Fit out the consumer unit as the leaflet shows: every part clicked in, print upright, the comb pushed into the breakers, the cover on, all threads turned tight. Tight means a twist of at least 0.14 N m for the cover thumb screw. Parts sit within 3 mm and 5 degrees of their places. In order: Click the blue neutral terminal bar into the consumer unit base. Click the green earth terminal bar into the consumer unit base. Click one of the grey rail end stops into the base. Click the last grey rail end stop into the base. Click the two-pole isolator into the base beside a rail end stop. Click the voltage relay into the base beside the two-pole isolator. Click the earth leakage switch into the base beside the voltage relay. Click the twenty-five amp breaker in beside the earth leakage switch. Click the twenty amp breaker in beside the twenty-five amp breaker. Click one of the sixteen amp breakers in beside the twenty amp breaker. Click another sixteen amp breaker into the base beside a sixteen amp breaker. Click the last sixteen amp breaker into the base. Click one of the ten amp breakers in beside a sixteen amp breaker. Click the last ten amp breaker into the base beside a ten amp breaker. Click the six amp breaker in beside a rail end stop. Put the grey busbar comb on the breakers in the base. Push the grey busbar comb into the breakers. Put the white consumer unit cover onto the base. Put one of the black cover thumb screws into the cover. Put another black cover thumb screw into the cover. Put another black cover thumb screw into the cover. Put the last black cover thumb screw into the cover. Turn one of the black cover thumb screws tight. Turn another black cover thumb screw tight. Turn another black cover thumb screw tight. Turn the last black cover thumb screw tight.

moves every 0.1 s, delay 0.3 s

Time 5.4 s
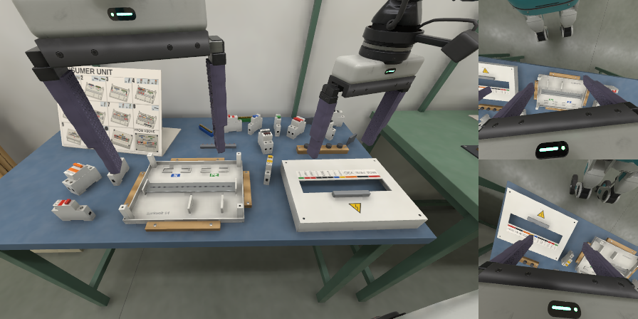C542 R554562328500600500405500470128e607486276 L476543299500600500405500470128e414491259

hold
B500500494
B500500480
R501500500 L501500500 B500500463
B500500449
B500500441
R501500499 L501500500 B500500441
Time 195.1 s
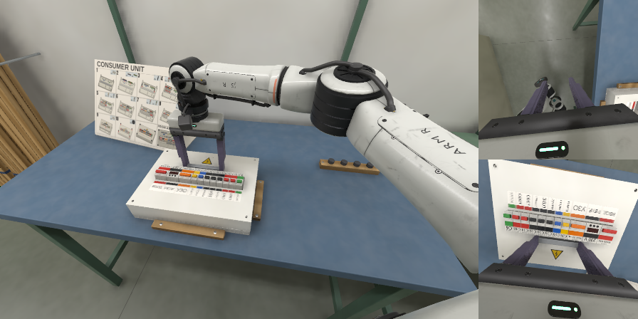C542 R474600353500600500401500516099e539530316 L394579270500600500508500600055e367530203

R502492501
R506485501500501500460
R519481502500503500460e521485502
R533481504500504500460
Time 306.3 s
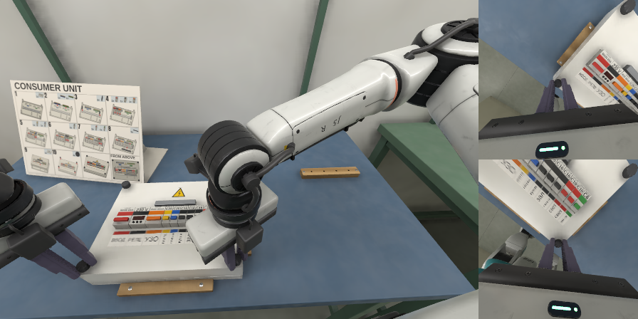C542 R499599287500600500581500559018e566518316 L425599283500600500563500578018e371530231

R499500500500533501500 L500500502501535500500
R499500499500534501500 L501500502501534500500
R498500499500522500500 L501500501501522499500
hold
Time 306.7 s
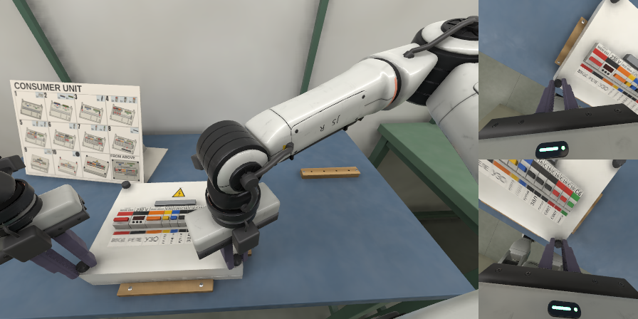C542 R498599287501600500588500547018e566517316 L425599283500600499574501567019e372530231

L501500501500503500500
hold
hold
R498500499500501501516 L501500501500501500516
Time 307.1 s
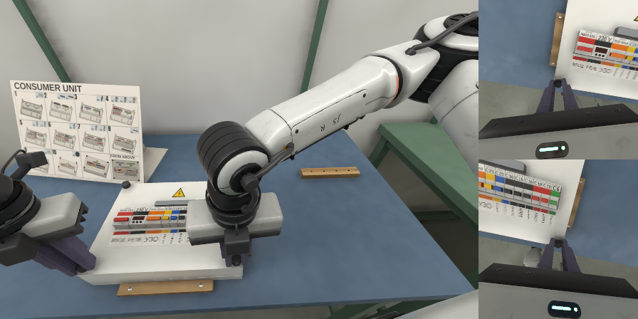C542 R499599287501600500599499512018e565516316 L425599283500600500593500535018e371531231

hold
hold
hold
hold
hold
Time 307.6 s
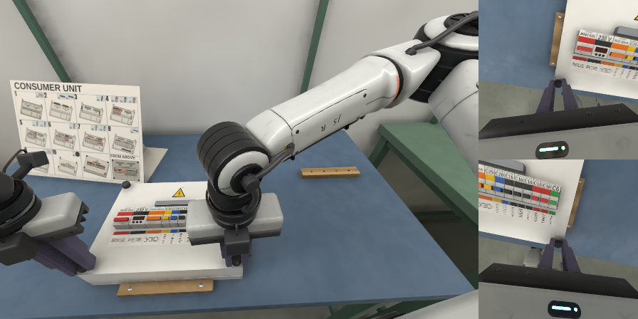C542 R499599287501600500599499511018e566516316 L425599283500600500594500535018e371531231

R500499501 L500499500
R502491501 L499492500
R505481500500500500526e509487495 L495481500500500500526e499490495
R512466500 L488465499e497485488
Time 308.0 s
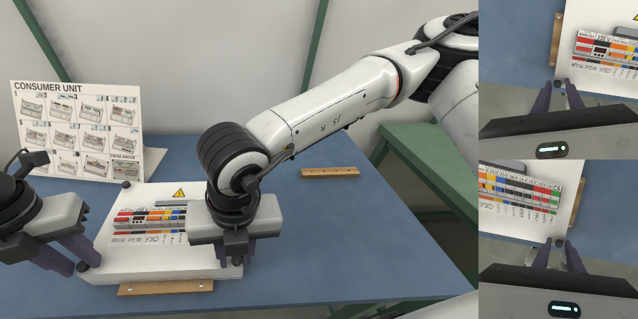C542 R498599286500600500599500511034e565516316 L425599284500600500594500534034e372531231

R519453501 L482453499e497485486
R522451501 L479450499e498485487
R522454500 L478454499
R519462500 L481463499
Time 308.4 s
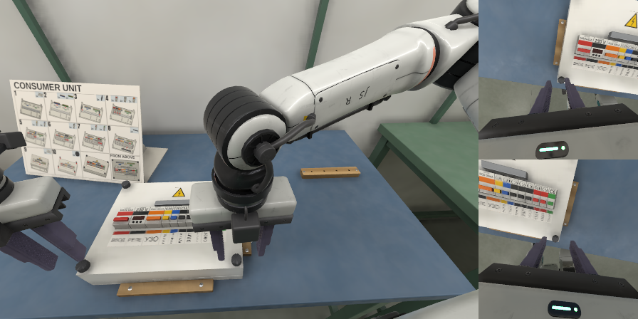C542 R502587287500600500599500511060e570511314 L421587283500600500594500534034e371527229

R515471501 L485472499
R510481501 L490481500
R506489501 L494488500
R503495500
